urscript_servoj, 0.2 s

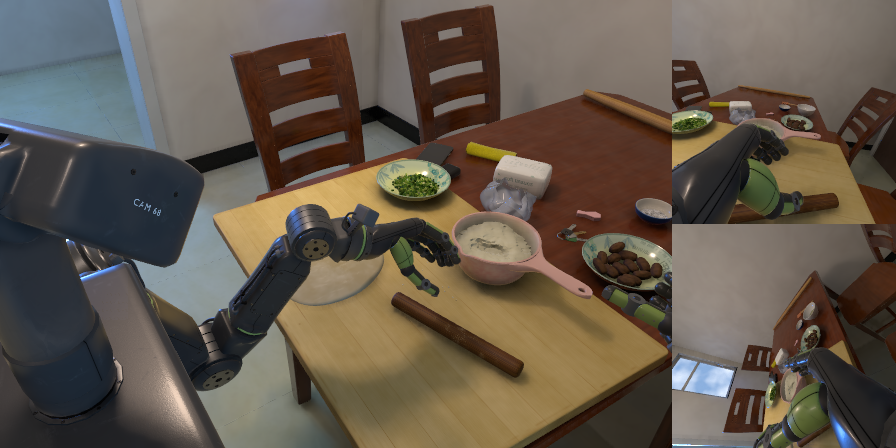R joints 43 31 -6 102 -99 64 -97, 558 -147 1093, 7 100 7, 95 -4 -32, 96, tips 15 -12 123, 21 106 124, 4 106 125, -13 107 122, -28 104 102. L joints 24 13 -9 126 18 -80 58, 528 124 937, 42 -62 -66, -90 -39 -21, 52, tips 15 -13 125, 21 -80 125, 4 -80 125, -12 -81 122, -27 -83 109. Torso joints 319. Camera 54 -341 1498, 42 69 -58, 85 -53 -2
servoj([0.7453, 0.5436, -0.1034, 1.7779, -1.7313, 1.1117, -1.6943]) # right
rq_move(0) # right
set_thumb([0.015, -0.012, 0.123]) # right
set_index([0.021, 0.106, 0.124]) # right
set_middle([0.004, 0.106, 0.125]) # right
set_ring([-0.013, 0.107, 0.122]) # right
set_little([-0.028, 0.104, 0.102]) # right
servoj([0.4194, 0.2284, -0.1577, 2.2072, 0.3213, -1.3924, 1.0138]) # left
rq_move(117) # left
set_thumb([0.015, -0.013, 0.125]) # left
set_index([0.021, -0.080, 0.125]) # left
set_middle([0.004, -0.080, 0.125]) # left
set_ring([-0.012, -0.081, 0.122]) # left
set_little([-0.027, -0.083, 0.109]) # left
set_torso([0.319])

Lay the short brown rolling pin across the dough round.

servoj([0.7484, 0.5443, -0.1036, 1.7780, -1.7309, 1.1133, -1.6921]) # right
servoj([0.5187, 0.2180, -0.3510, 2.0738, 0.2130, -1.3807, 1.0434]) # left
rq_move(116) # left
set_index([0.021, -0.081, 0.126]) # left
set_middle([0.004, -0.081, 0.125]) # left
set_little([-0.027, -0.084, 0.109]) # left
set_torso([0.317])
